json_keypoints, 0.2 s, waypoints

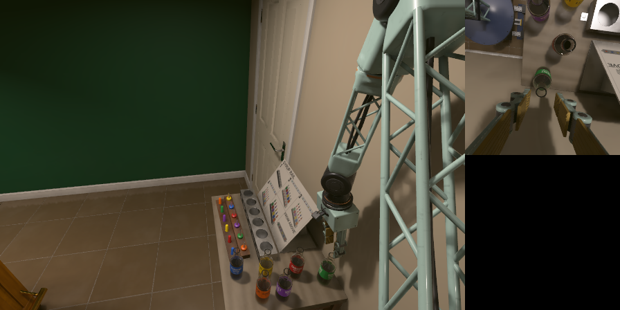R 536 -273 233, -1 -20 -98, 100 -2 -1, 50. Base. Camera 69 195 967, 84 -14 -52, -16 -99 0
{"arm": {"points": [536.9, -248.9, 350.7, 500.8, -272.1, 233.3, 570.8, -273.2, 232.8]}, "base": [0.0, 0.0, 0.000]}

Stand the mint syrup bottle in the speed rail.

{"arm": {"points": [534.0, -251.1, 323.6, 498.3, -274.8, 206.1, 568.3, -275.8, 206.0]}}
